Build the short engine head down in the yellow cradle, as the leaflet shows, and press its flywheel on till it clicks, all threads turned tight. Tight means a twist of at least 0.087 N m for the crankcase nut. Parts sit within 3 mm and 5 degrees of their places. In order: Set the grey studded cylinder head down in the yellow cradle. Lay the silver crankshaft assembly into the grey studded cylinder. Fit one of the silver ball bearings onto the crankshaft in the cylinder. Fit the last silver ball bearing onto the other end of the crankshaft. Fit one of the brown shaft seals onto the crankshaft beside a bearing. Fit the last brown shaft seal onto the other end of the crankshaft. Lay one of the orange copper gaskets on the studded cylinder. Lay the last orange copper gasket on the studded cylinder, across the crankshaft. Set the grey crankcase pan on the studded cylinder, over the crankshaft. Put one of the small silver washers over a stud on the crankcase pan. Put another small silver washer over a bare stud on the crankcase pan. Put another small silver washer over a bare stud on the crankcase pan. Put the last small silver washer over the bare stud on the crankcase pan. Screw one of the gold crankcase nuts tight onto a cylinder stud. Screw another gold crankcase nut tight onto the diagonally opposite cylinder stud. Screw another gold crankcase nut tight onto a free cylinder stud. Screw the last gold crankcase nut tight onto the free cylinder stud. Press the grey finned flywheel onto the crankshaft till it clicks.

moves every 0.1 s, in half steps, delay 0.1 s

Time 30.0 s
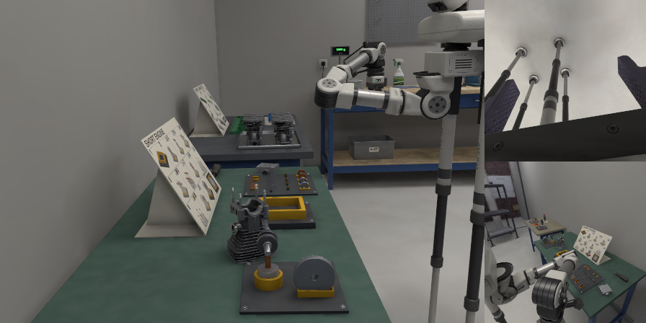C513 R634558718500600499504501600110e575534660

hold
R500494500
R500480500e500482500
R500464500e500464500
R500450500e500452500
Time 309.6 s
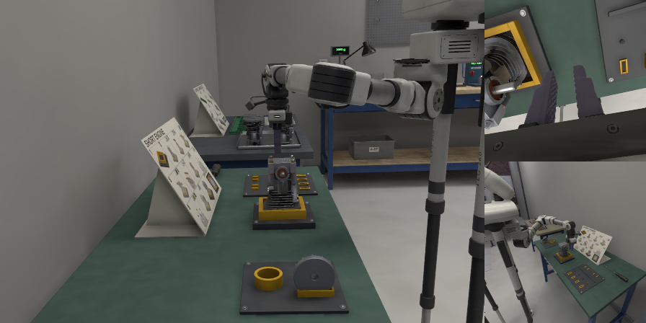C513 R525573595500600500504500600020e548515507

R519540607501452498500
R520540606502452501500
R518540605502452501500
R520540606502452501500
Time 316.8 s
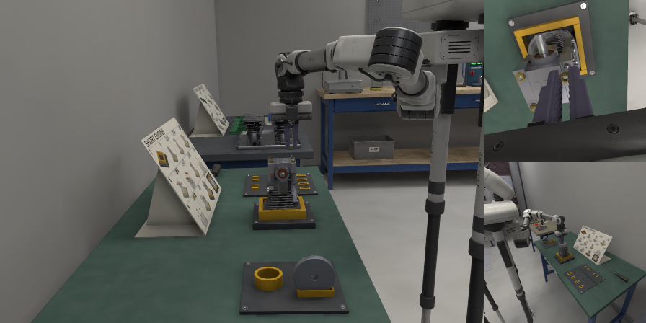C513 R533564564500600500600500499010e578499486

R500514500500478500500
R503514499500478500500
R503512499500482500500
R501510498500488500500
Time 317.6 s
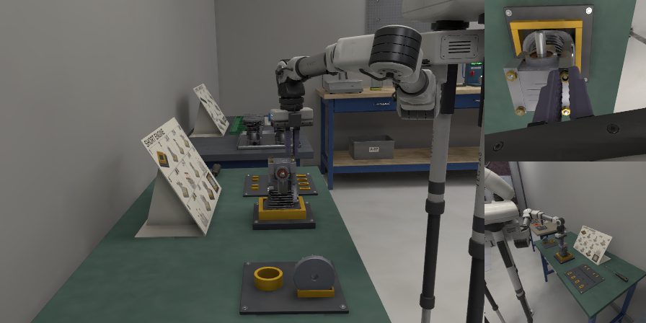C513 R533569564500600500599500516010e578499487

R500506500
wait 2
R500506500498544499500
R500506500498590499500e488540489
R500506500500616500500
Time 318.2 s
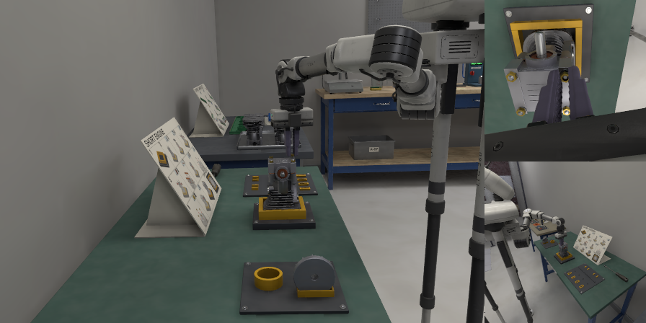C513 R533569564500600500600500507010e577499487

R500506500500620500500
R501506498500620500500
R501506498498618499500
R501506498498618499500e490544493
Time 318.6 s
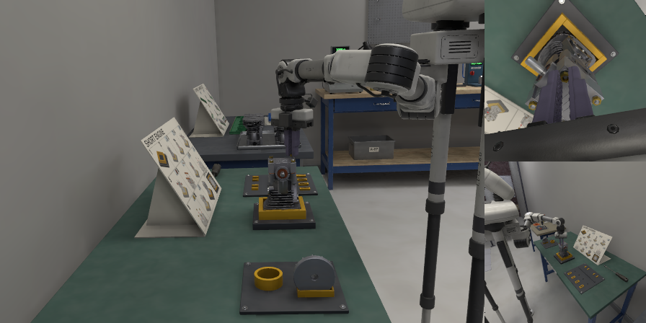C513 R533569564500600500574500433010e575508484

R501506498498620499500
R501506498498620499500
R501506498498618499500
R501506498499618497500
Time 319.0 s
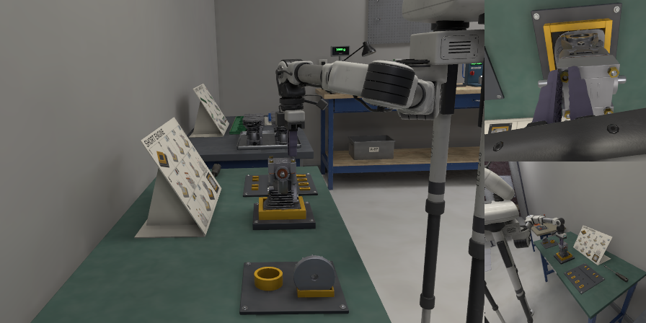C513 R534569564500600499501499400010e574515484

R501506498499620497500
R501506498498620499500e492544497
R501506498498618499500e494532498
R499506497498618499500e501502498
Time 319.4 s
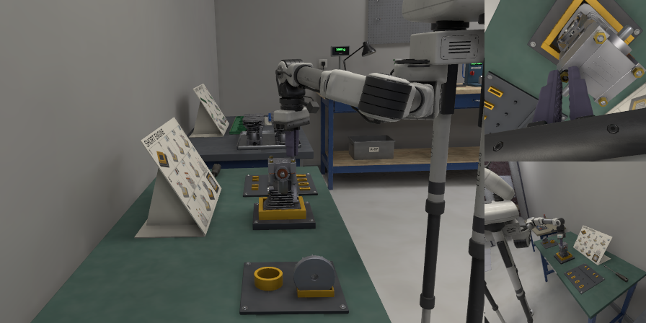C513 R533569564500600500427499431010e572522483

R499506497498620499500
R499506497498620499500
R499506497499618497500e500504500
R499506497498618499500e504484501
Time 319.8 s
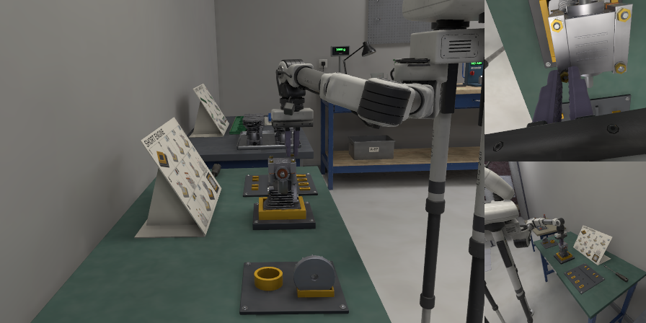C513 R533569564499600500400499507010e572524483

R499506497498618499500
R499506497498620499500e497512501
R501506498498620499500e502490501
R501506498497620501500
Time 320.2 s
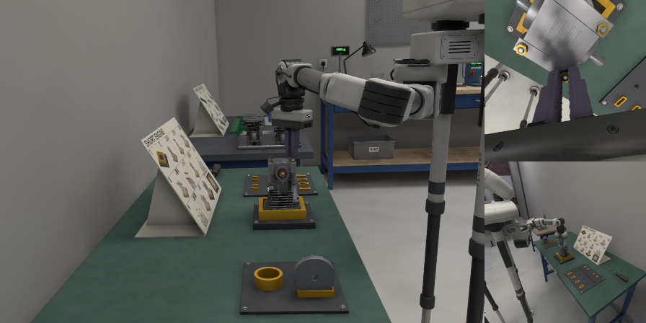C513 R533569564500600500437500577010e572524483

R501506498497618501500
R498506499498618499500e496508502
R498506499498618499500e502488501
R500506500498620499500
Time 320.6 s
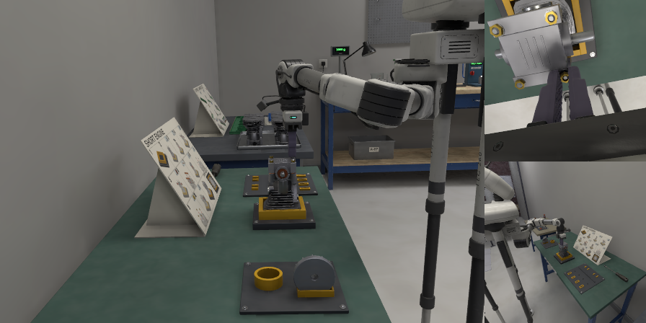C513 R533569564500600500514500599010e572523483

R501506498498612499507
R501506498498574499500
hold
hold
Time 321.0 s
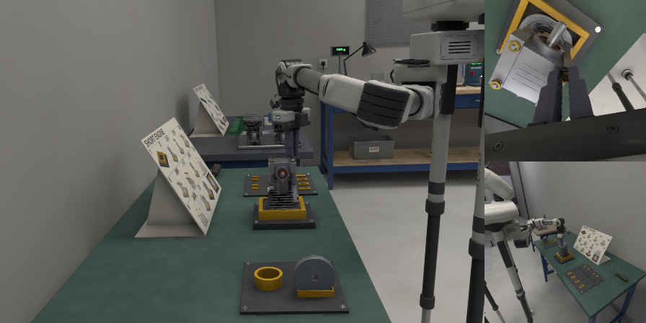C513 R533569564500600500575500566010e571525484

R498504499
hold
R500500500500494500500
R500500500500456500500
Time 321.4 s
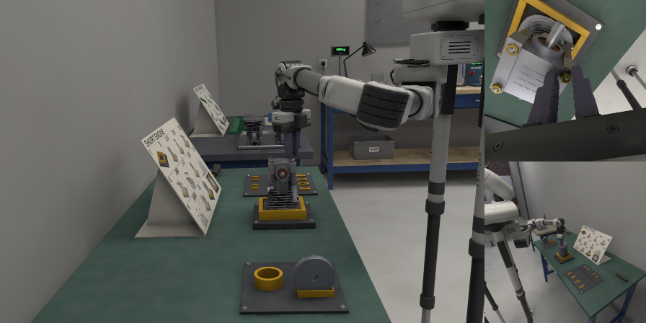C513 R533570564500600500576500565017e571525484

R500500500500414500500
R500500500500390500500
R500498500502386501500
R500498500502386501500
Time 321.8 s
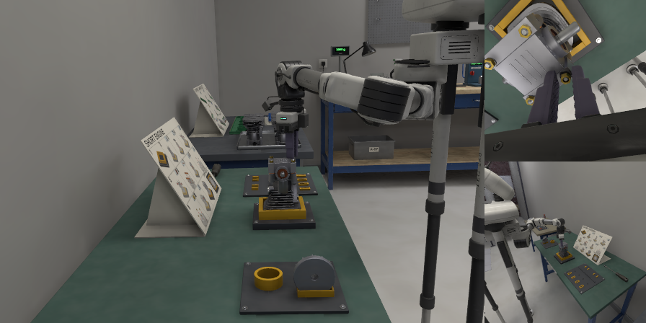C513 R533570564501600499537500593017e572521484

R500500500500384500500
R500500500500384500500
R500500500500384500500
R500498500502386501500
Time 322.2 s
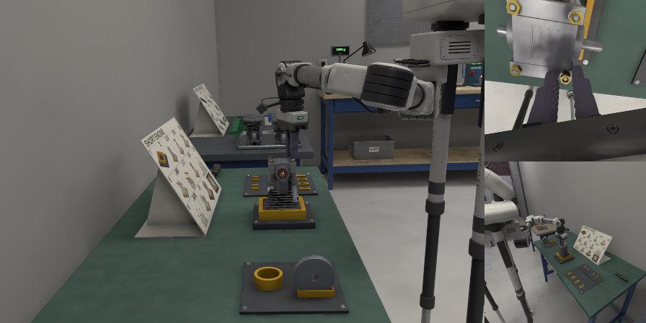C513 R533570564500600499459501591017e574515484

R500500500502386501500
R500500500502386501500
R500500500500384500500
R500498500500384500500
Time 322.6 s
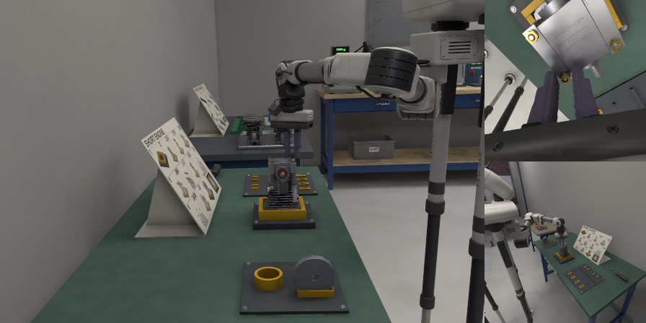C513 R533570564500600500403500524017e576505485

R500498500502386501500e507478505
R500500500502386501500e503496499
R500500500502386501500e502496501
R500500500500384500500e498504499
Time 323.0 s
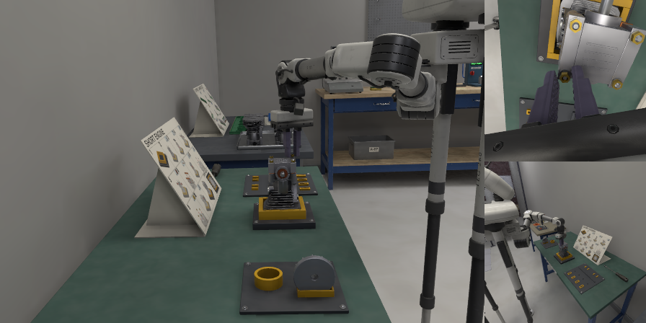C513 R533569564500600500410500456017e577502486

R500498500500384500500e500498500
R500500500502384501500e497514498
R498500499502386501500e500502500
R500500500502386501500e503494502
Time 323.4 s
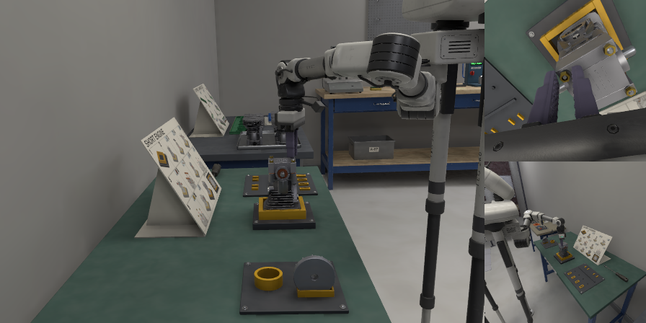C513 R533569564500600500470500404017e577503485

R500498500500384500500e499498502
R502500501500384500500
R500500500500386500500e496508499
R500500500500386500500e500502500
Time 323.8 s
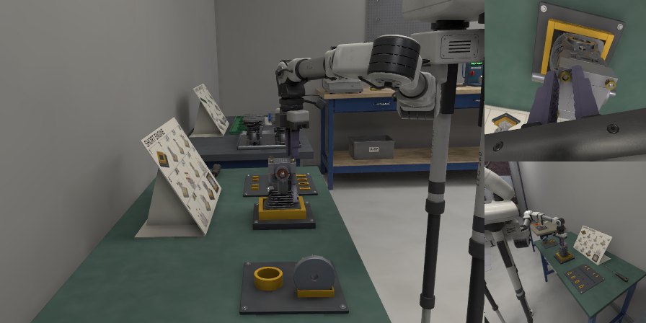C513 R533569564500600500548500412017e577502486

R500500500502392501500
R498500499500428500500
hold
R499500502500496500500
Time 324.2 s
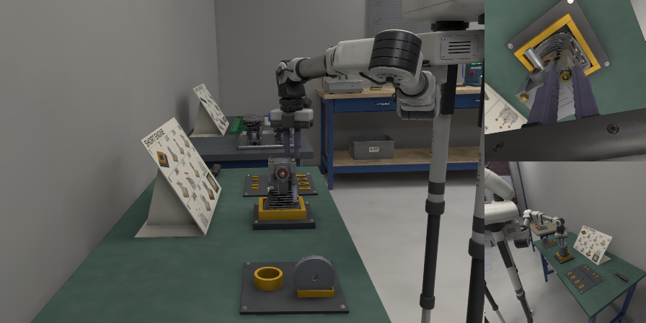C513 R533569564500600500594500466017e578500486

R500500500
hold
hold
R502500501
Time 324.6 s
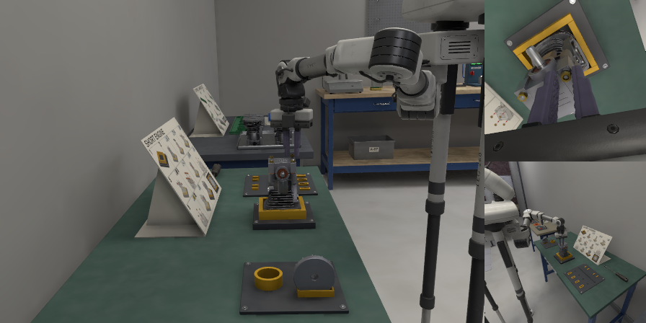C513 R533569564500600500594500466017e578500486

R502500501500500500496
hold
hold
hold
hold
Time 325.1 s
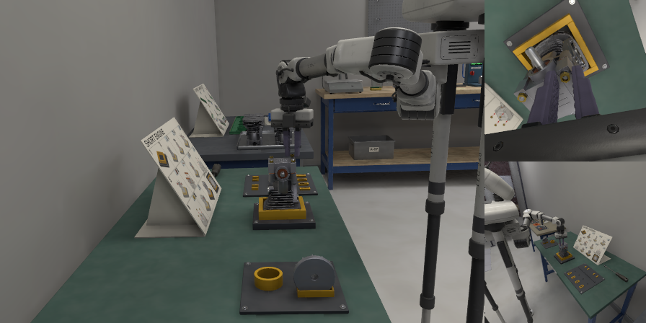C513 R534569564500600500594500466014e578500486

R500500500500500500497
hold
R500500500500500500497
hold
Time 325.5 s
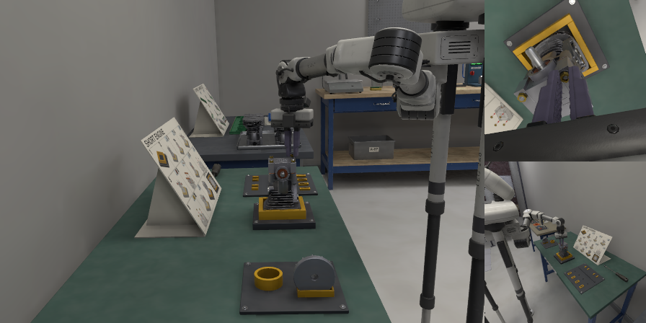C513 R534569564500600500594500466010e578500486

hold
R500500500500524500500
R500500500500568500500e491532492
R500500500500600500500
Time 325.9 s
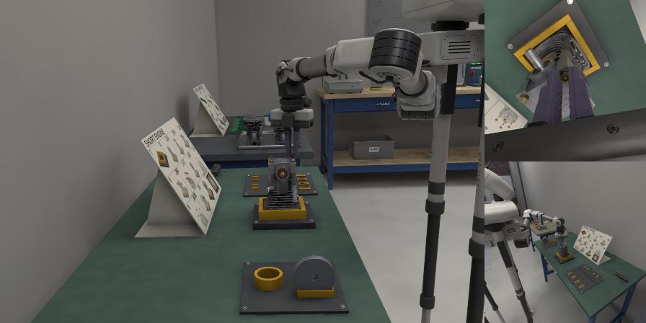C513 R534569564500600500590500455010e578500486

R500500500498612499500
R500500500498614499500
R500502500500616500500
R500502500500616500500
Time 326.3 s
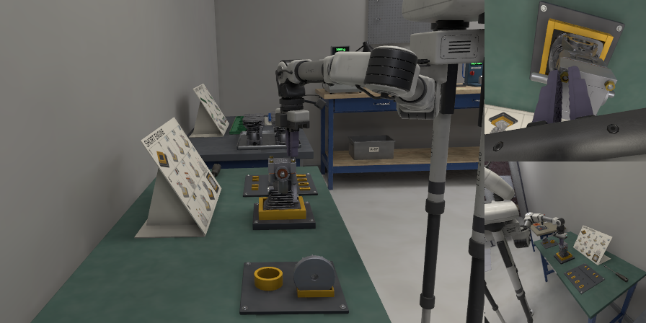C513 R534569564500600500522500403010e575510484

R500502500500616500500e491540496
R500502500498614499500
R500502500498614499500
R500502500498616499500e489540498
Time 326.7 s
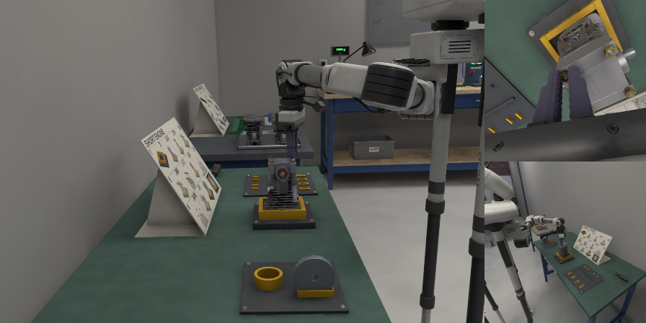C513 R534569564500600499454499411010e574515484

R500502500501616498500
R500502500501614498500
R500502500500614500500e499510502
R500502500498616499500e502488501
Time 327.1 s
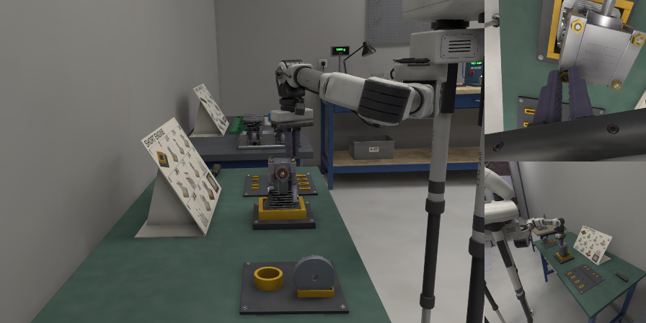C513 R534569564500600500404500472010e572523483

R500502500498616499500
R500502500498614499500
R502502501500614500500e501502498
R502502501500616500500e503490499
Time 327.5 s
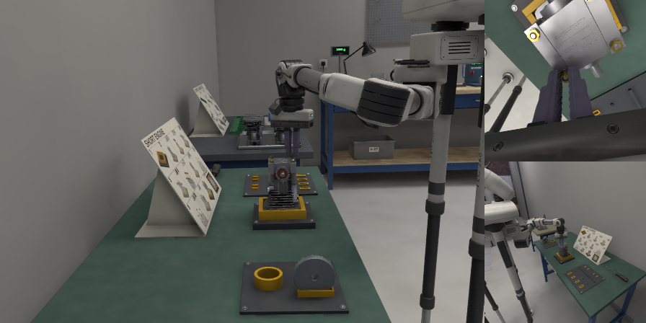C513 R533569564500600499413500550010e572523484

R502502501498616499500
R500502500498616499500
R500502500498614499500e503492499
R502502501499614497500
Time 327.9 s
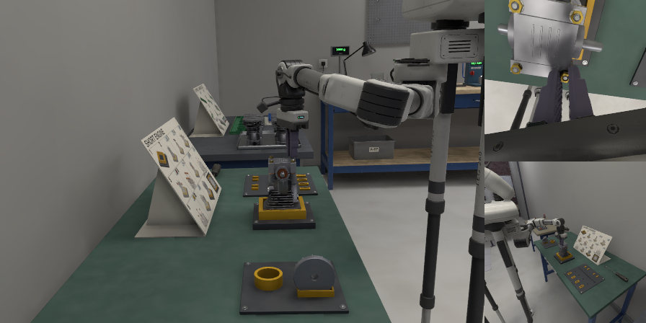C513 R533569564500600500476500597010e571524484

R503502499498614499500
R501502498498616499500
R501502498500616500500
R501502498498592499507
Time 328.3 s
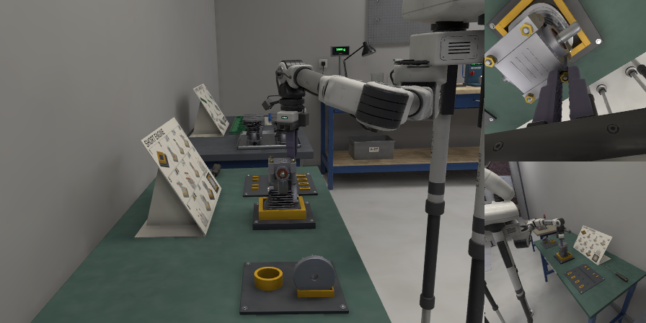C513 R533569564500600500553501585010e571525484

R501502498498548499500
hold
hold
R500500500500476500500
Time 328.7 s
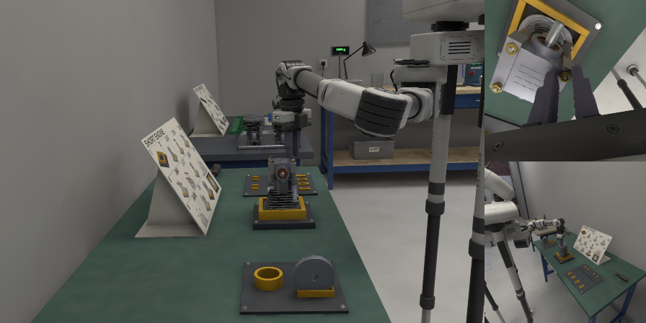C513 R534570564500600499577500564017e571528484

R499500502500434500500
R500500500502398501500
R500498500502386501500
R500498500502386501500
